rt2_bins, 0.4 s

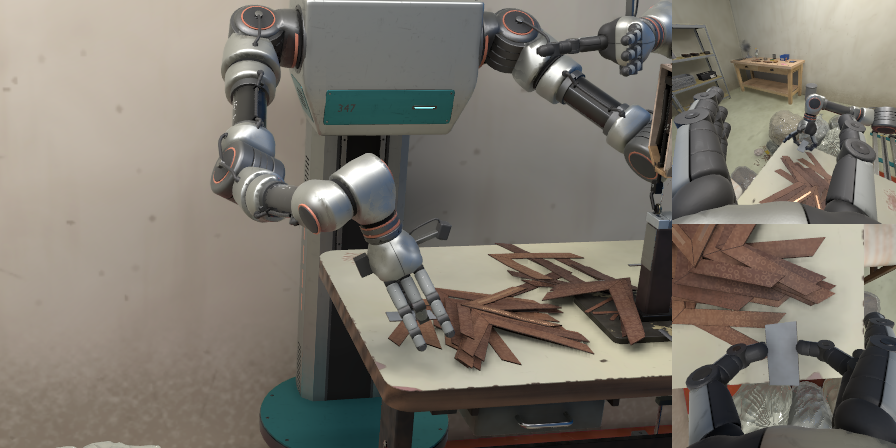R 698 -93 59, 2 42 -91, 100 0 2, 29, tips 0 -27 129, 23 90 138, 0 20 131, -23 90 139. L 619 170 452, 53 -84 -7, -84 -52 -12, 126, tips 0 76 145, 23 -74 147, 0 -74 147, -23 -74 147. Camera 2204 -585 772, -92 22 -34, 21 98 5

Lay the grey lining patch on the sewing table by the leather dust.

0 94 138 129 127 126 116 225 128 128 128 128 128 128 128 128 128 128 128 128 128 128 128 128 128 128 0 128 128 128 128 128 128 128 128 128 128 128 128
